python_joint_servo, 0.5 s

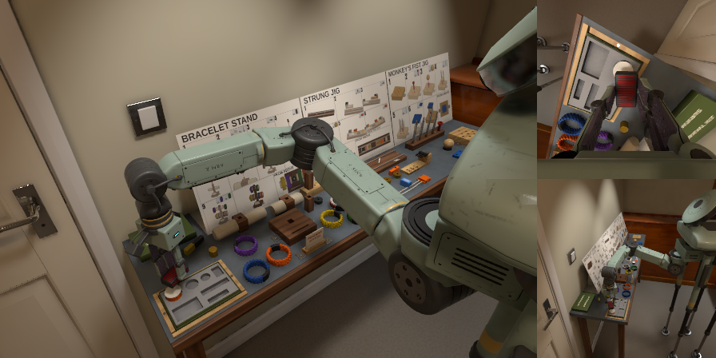R joints 24 104 -87 95 -76 92 -32, 704 221 898, 0 0 -100, 97 23 0, 35. Torso joints 617. Base. Camera 162 450 1474, 58 -61 -54, -74 -66 -5
arm.servo_j([0.417, 1.820, -1.522, 1.662, -1.323, 1.598, -0.550])
arm.gripper.move(0.035)
torso.move(0.617)
base.move(0.000, 0.000, 0.000)

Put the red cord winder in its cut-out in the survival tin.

arm.servo_j([0.417, 1.861, -1.529, 1.812, -1.279, 1.546, -0.056])
arm.gripper.move(0.025)
